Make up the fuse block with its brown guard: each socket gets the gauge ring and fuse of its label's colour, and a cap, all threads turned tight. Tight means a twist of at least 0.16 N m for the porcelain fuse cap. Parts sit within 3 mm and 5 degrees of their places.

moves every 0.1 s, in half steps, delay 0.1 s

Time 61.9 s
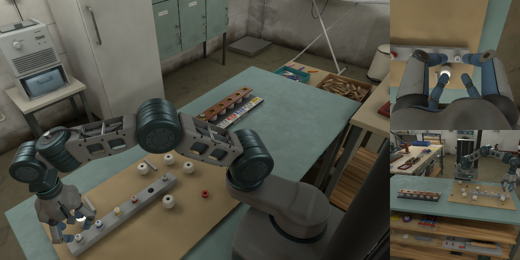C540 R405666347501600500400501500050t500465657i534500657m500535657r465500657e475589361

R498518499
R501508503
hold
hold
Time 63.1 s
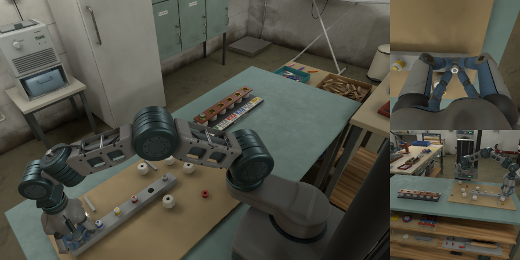C540 R404678346500600500400500500025t500478656i522500656m500522656r478500656e472593360

Rt500509496i487500494m500487494r513500494
Rt500507497i489500495m500489495r511500495
hold
Rm500491496r509500496
hold
R500490500
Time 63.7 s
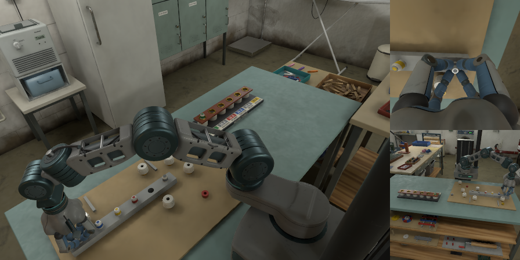C540 R404678346500600500400500500015t500483655i517500654m500517654r483500654e472593360

R500470500
R501442503
R504414506
R521412529
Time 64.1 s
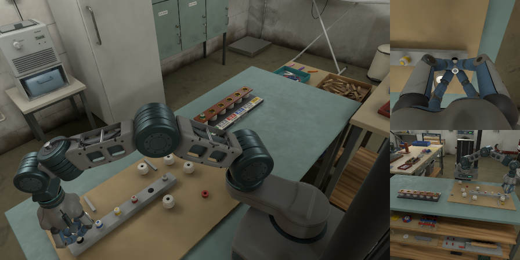C540 R404672346500600500400500500015t500483655i517500654m500517654r483500654e473591360

R546430566e551456551
R567458600
R577480614
R580494613
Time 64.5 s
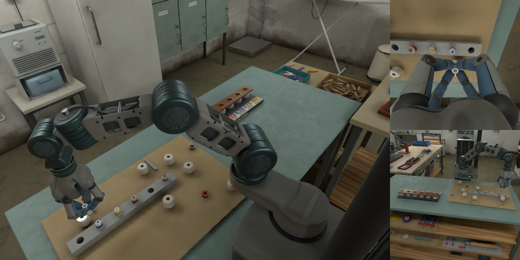C540 R415657361499600500400499500015t500483655i517500654m500517654r483500654e483582369

R580500613
R579500615
R579500615
R579500615
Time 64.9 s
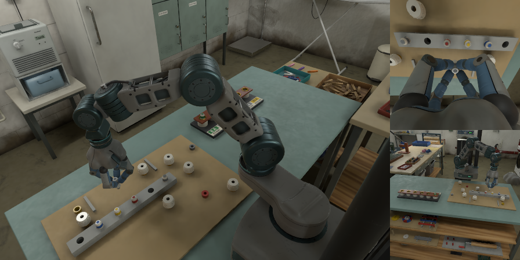C540 R431657384499600500400499500015t500483655i517500654m500517654r483500654e499573383

R579500615
R577498614
R578498612
R579500615
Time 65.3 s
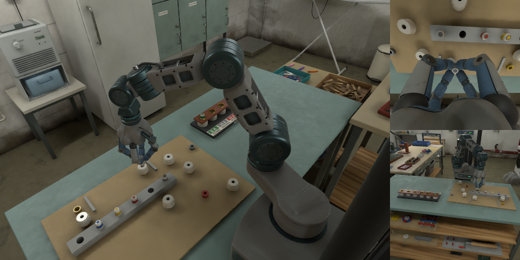C540 R448657408500600500400500500015t500483655i517500654m500517654r483500654e513569394

R579500615
R577500614
R577500614e550504544
R579500615
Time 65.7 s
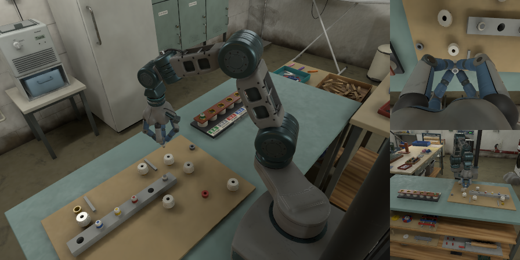C540 R462657429500600500400500499015t500483655i517500654m500517654r483500654e525567403

R579500615
R577498614
R578500612
R580500613
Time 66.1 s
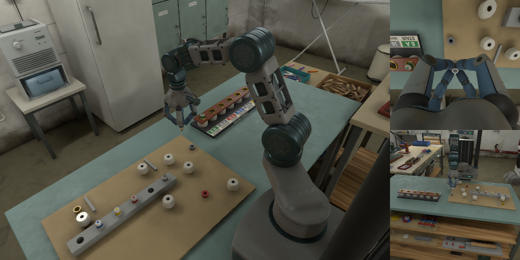C540 R478657453500600500400500499015t500483655i517500654m500517654r483500654e534569412

R579500615
R577500614
R576500611
R570502603
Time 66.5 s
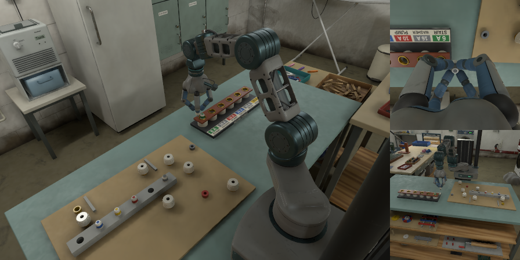C540 R495657476500600499400500500015t500483655i517500654m500517654r483500654e539572423

R562504591
R551512575
R539520557
R523526534
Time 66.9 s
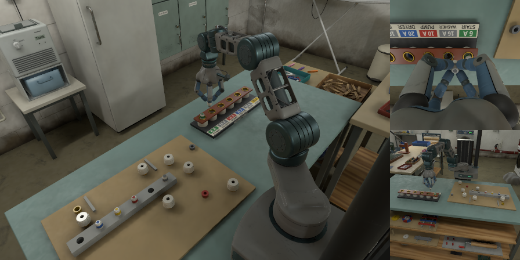C540 R510659497500600499400500499015t500483655i517500654m500517654r483500654e542579434

R510526514
R501520503
hold
hold
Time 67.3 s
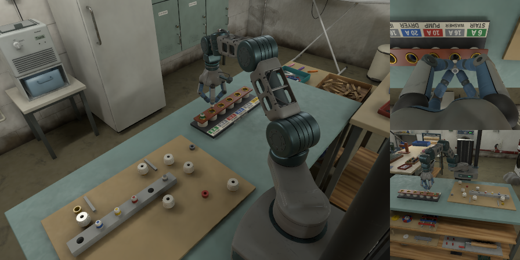C540 R512663500500600500400500500015t500483655i517500654m500517654r483500654e543582437

R500500500
hold
R500502500
R501514498
R501528498e504510506
R501536498e504514508
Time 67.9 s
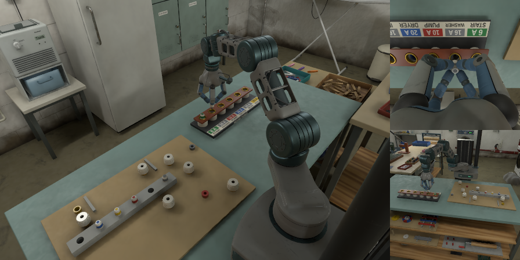C540 R512665500500600500400500500015t500483655i517500654m500517654r483500654e543582437

R500536500
R498530499
R498524499
R500518500
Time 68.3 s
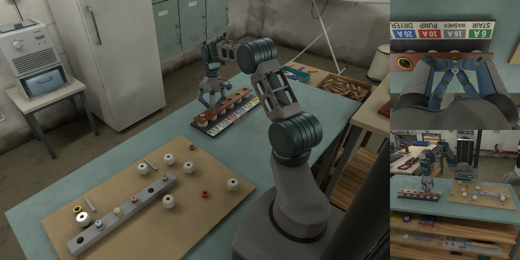C540 R512671500500600500400500500015t500483655i517500654m500517654r483500654e543585439

R500514500
hold
hold
hold
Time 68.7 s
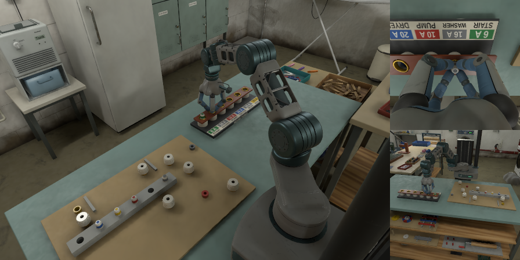C540 R512675500500600500400500500015t500483655i517500654m500517654r483500654e543586439

Rt500504498i493500497m500493497r507500497
Rt500501499i498500499m500498499r503500499
Rt500499500i501500500m500501500r499500500
Rt500497500i503500500m500503500r497500500
Rt500495500i505500500m500505500r495500500
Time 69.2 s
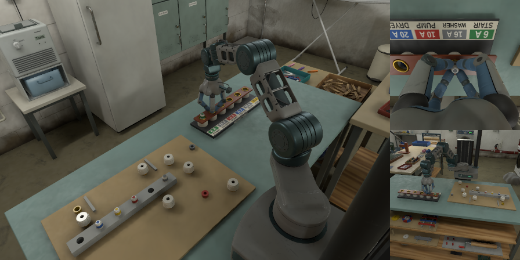C540 R512675500500600500400500500017t500482655i518500655m500518655r482500655e543586439

Rt500485501i515500501m500515501r484500501
Rt500486502i513500502m500513502r486500502
Ri510500502m500510502
Rt500496501i505500502m500505502
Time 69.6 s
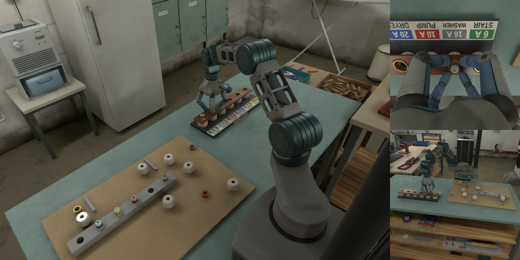C540 R512675500500600500400500500041t500469656i530500656m500530656r470500656e543586439

Ri503500501r498500501
R500496500r498500501
R500480500t500499500
R498462495
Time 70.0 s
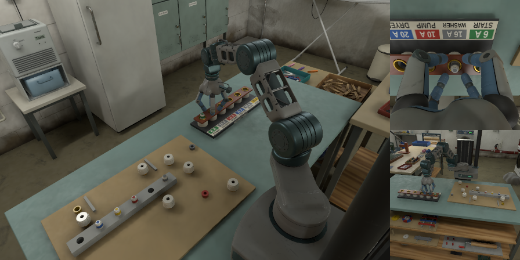C540 R512674500500600500400500500050t500466657i535500657m500534657r466500657e543586439

R484448473
R466446447
R445460420
R433480400
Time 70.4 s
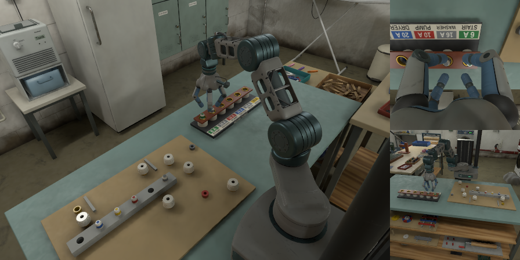C540 R507664493500600500400500500050t500465657i535500657m500535657r465500658e542580434

R430494391
R428498390
R428500390
R426500389e479484454
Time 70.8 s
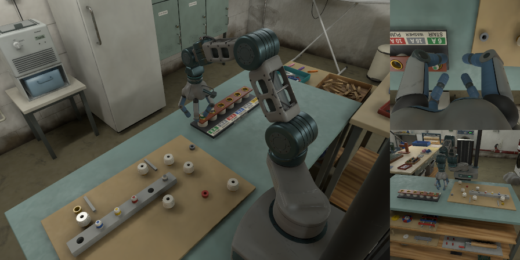C540 R492663470500600501400500500050t500465657i535500657m500535657r465500658e538572422

R428500390
R428500390
R426500389
R426500389
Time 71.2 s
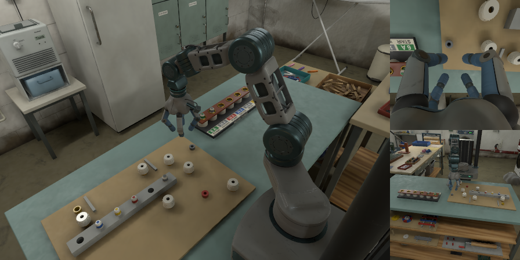C540 R477663448500600501400500500050t500465657i535500657m500535657r465500658e533569412

R430500391
R428500390
R428500390
R428500390
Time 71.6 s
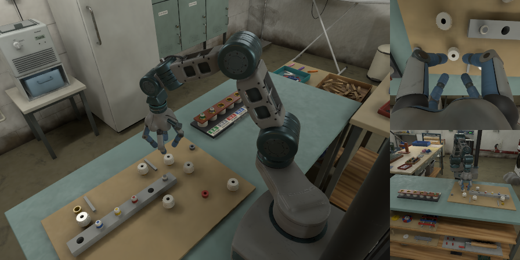C540 R461663425500600500400500500050t500465657i535500657m500535657r465500658e524568403

R428500390
R428500390
R428500390
R428500390e444520456
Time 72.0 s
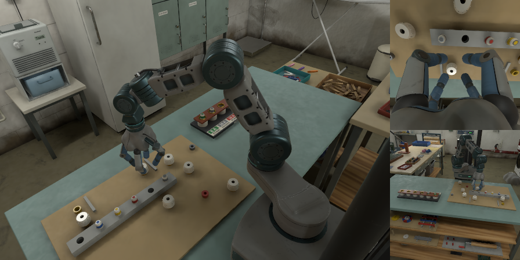C540 R448663404500600500400500500050t500465657i535500657m500535657r465500658e513569394

R428500390
R429500392
R428500394
R431502398
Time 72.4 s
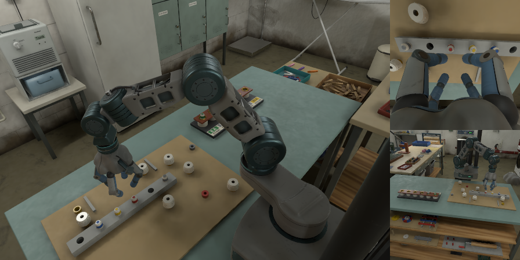C540 R431663379501600500400501500050t500465657i535500657m500535658r465500658e501573384

R440504409
R450508422
R462516441
R473524458
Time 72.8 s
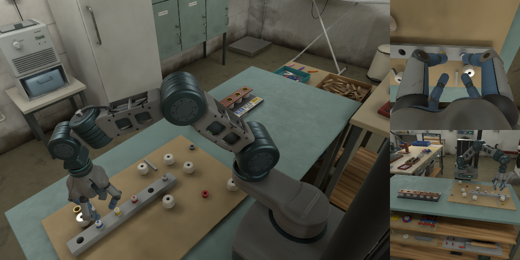C540 R419664361501600500400501500050t500465657i535500657m500535657r465500658e488579373

R484526479
R494524493
R500514500
R502504501
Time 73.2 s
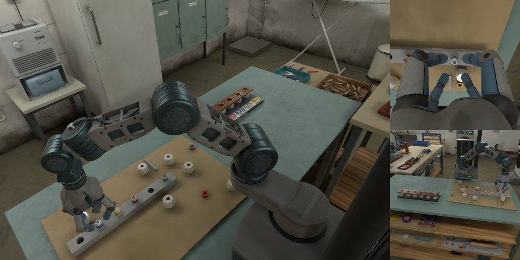C540 R416669357500600500400500500050t500465657i535500657m500535658r465500658e484582369

hold
hold
R502518501t500506500i494500500m500494500r506500500
R501536503t500512500i488500500m500488500r512500500
R501542503t500512500i488500500m500488500r512500500
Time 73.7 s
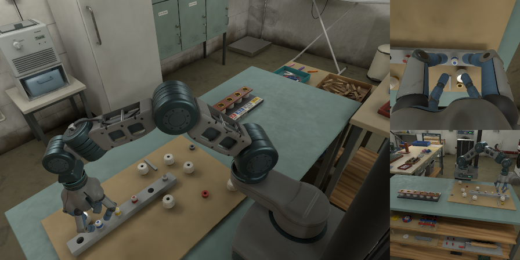C540 R416670357500600500400500500048t500466657i534500657m500534658r466500658e484582369

R499534502t500502499i496500499m500496499r504500499
R500520500t500505497i491500496m500490496r510500496
R500510500t500502500i497500499m500497499r503500499
R502504501t500507499i491500497m500491497r509500497
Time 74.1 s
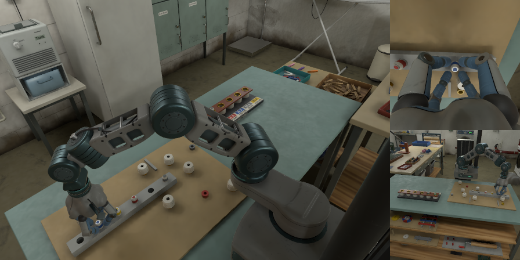C540 R416677357500600500400500500028t500475656i523500656m500523657r477500657e482585369

R502502501t500508497i489500495m500489495r511500495
Rt500509496i487500494m500487494r513500494
hold
hold
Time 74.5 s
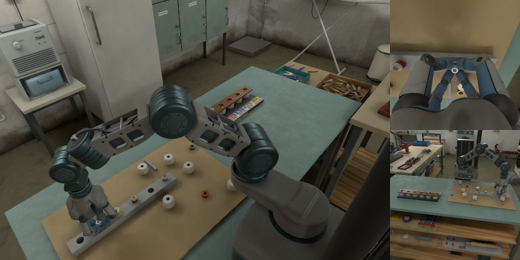C540 R416678357500600500400500500015t500482655i517500654m500516654r483500655e482585369

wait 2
R500490500
R500472500
R500446500
R501422503
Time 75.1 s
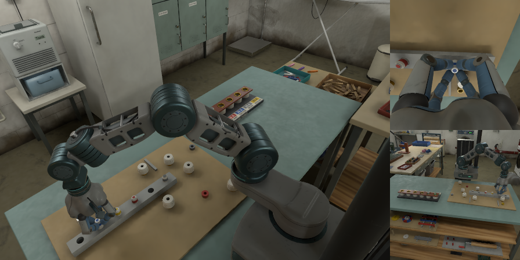C540 R416676357500600500400500500015t500482655i517500654m500516654r483500655e483584369

R517414523
R541426556e553468541
R563452590e566464557
R572478606e571468563
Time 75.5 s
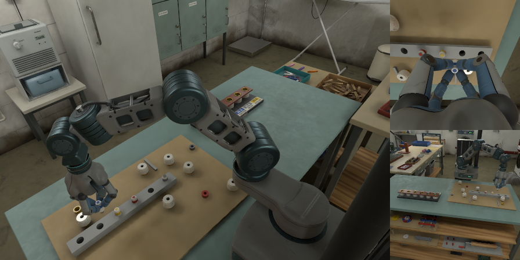C540 R422659365500600500400500500015t500482655i517500654m500516654r483500655e490577373

R573494606
R577500608
R578498610
R577500608
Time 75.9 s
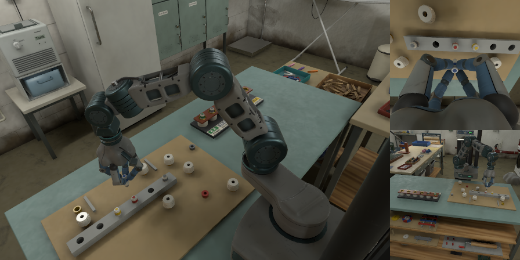C540 R438657387499600500400499500015t500482655i517500654m500516654r483500655e505571385

R575500607
R575500607
R577498610
R577500610
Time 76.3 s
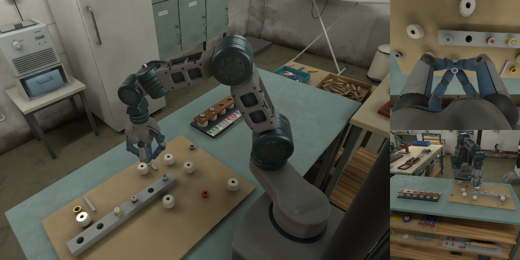C540 R454657409499600500400499499015t500482655i517500654m500516654r483500655e519567395

R575500609
R575500607
R575500607
R577500608
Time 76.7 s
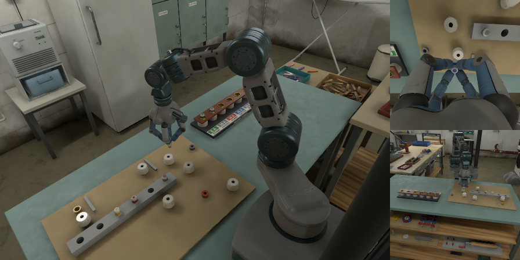C540 R470657432500600500400500500015t500482655i517500654m500516654r483500655e530566403

R575500609
R575498609
R575500607e535514545
R577500608
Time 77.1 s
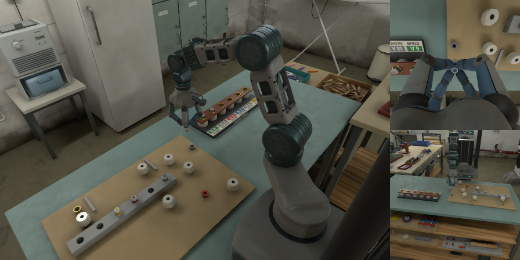C540 R486657455500600500400500500015t500482655i517500654m500516654r483500655e537567411

R577500608
R575500607
R573500606
R575500609
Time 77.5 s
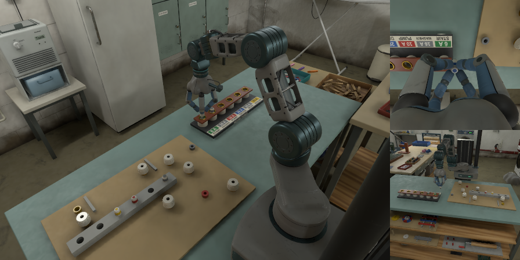C540 R502657477500600499400500500015t500482655i517500654m500516654r483500655e543571421

R577500610
R577500608
R575500607
R570502603t500505498r511500495
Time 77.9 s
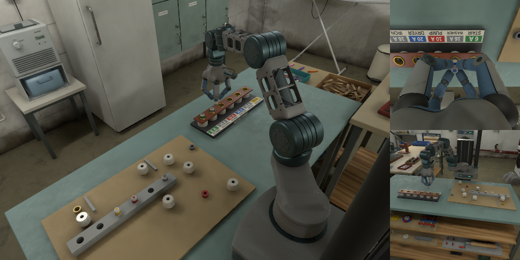C540 R516657497500600499400500500015t500482655i517500654m500516654r483500655e547578433

R565504595
R556506585
R544512570
R532522550
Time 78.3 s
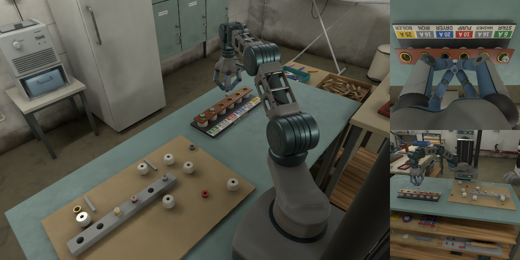C540 R532658518500600499400500500015t500482655i517500654m500516654r483500655e549592447

R519528530
R506526513
R499518504
R497508501
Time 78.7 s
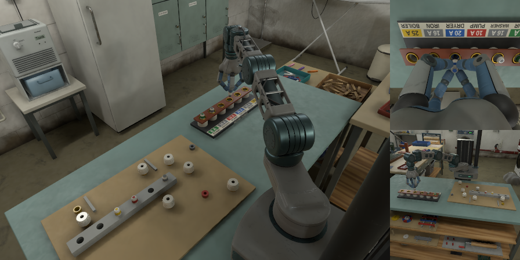C540 R535663524500600500400500500015t500482655i517500654m500516654r483500655e549604453

hold
hold
hold
R500512500e493494497
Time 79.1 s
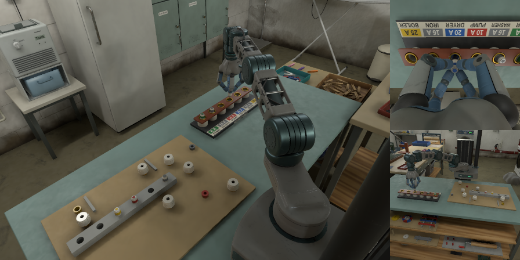C540 R535664524500600500400500500015t500482655i517500654m500516654r483500655e549604453

R499528502
R496536500
R500534500
R502528501
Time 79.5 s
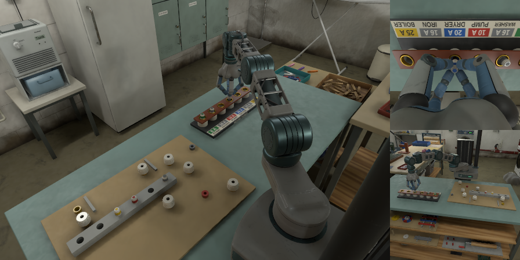C540 R535669524500600500400500500015t500482655i517500654m500516654r483500655e548604453

R500522500
R498518499
R500514500
R500508500
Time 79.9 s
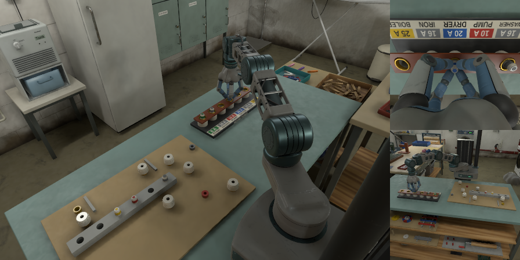C540 R535674524500600500400500500015t500482655i517500654m500516654r483500655e548604453

hold
hold
hold
Rt500502499i494500498m500495498r506500497
Rt500500501i500500501m500501500r499500500
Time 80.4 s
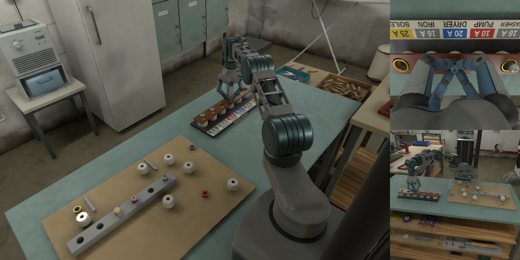C540 R535675524500600500400500500015t500482655i517500654m500516654r483500655e548604453

R500498500t500498500i502500500m500502500r498500500
Rt500496500i504500500m500504500r496500500
Rt500488500i512500500m500512501r488500501
Rt500476502i525500502m500525502r475500502
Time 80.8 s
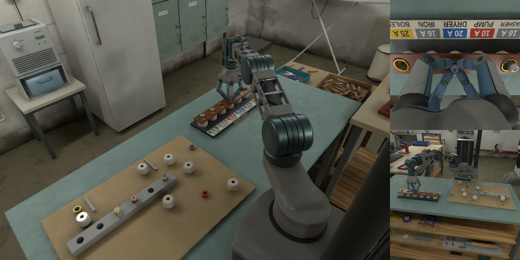C540 R535674524500600500400500500022t500479656i520500655m500519655r480500655e548604453

Rm500523502
Rt500486501m500516501r484500501
Ri507500500
Ri503500500m500503500
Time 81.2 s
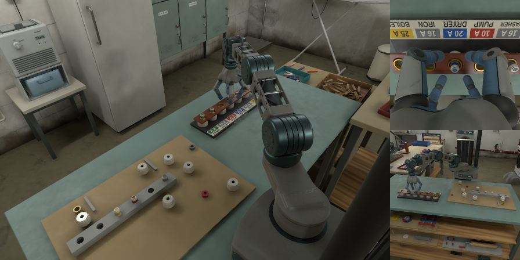C540 R535674524500600500400500500066t500457657i542500657m500542657r458500657e548604453

hold
Rm500501500r499500500
R499490497
R494472493
R479460477500496500500
R459458450500490500500
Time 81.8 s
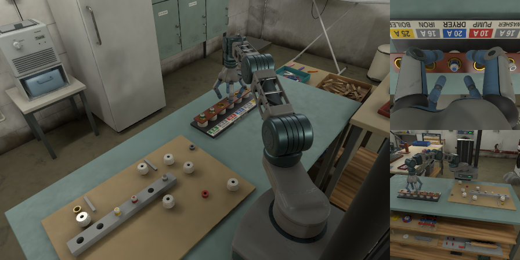C540 R534672524500600500400500500071t500455657i545500657m500545657r455500657e548602453

R439466424500482500500
R424480406500476500500
R416494398498474499500
R413500395498472499500e476446438
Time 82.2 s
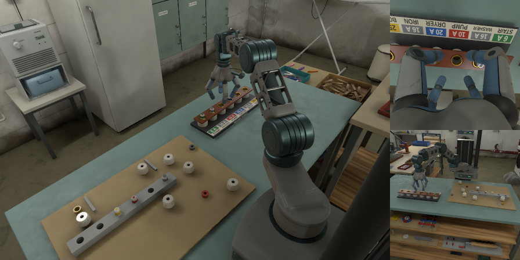C540 R523665510500600501401500488071t500455657i545500657m500545657r455500657e544586442

R414500393498470499500
R416500394498472499500
R413500395497472501500
R411500394497470501500
